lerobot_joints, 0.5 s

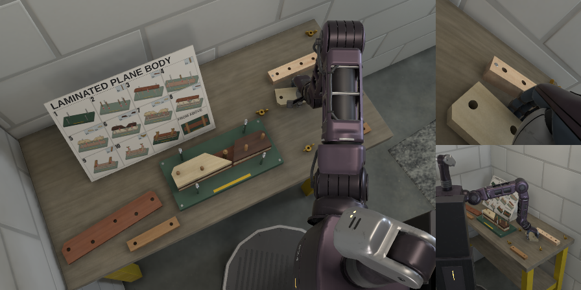R joints -23 107 -71 110 164 42 5, 124 -567 13, -1 0 -100, 30 -95 0, 54, tips 13 5 105, 17 71 105, 3 71 105, -11 71 102, -23 68 92. Torso joints 725. Base. Camera 291 82 1177, 5 -35 -94, -99 -16 1
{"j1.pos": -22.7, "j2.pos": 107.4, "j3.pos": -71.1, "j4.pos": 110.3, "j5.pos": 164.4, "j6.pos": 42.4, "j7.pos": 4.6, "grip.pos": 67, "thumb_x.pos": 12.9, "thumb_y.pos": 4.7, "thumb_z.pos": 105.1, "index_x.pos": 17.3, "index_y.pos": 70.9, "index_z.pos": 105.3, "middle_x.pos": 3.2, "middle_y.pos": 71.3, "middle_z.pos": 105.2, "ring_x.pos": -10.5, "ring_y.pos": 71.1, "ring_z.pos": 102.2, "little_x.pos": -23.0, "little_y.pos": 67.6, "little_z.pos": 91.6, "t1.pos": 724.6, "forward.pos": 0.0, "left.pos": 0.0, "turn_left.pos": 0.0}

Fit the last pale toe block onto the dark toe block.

{"j1.pos": -21.8, "j2.pos": 111.0, "j3.pos": -73.2, "j4.pos": 113.2, "j5.pos": 161.4, "j6.pos": 42.4, "j7.pos": 7.0, "grip.pos": 48, "thumb_x.pos": 13.9, "thumb_y.pos": 30.8, "thumb_z.pos": 102.1, "index_x.pos": 17.3, "index_y.pos": 53.9, "index_z.pos": 103.3, "middle_x.pos": 3.2, "middle_y.pos": 62.2, "middle_z.pos": 104.2, "ring_x.pos": -10.5, "ring_y.pos": 66.1, "ring_z.pos": 102.2, "little_x.pos": -23.0, "little_y.pos": 66.6, "little_z.pos": 91.6, "t1.pos": 724.6, "forward.pos": 0.1, "left.pos": 0.1, "turn_left.pos": 0.0}
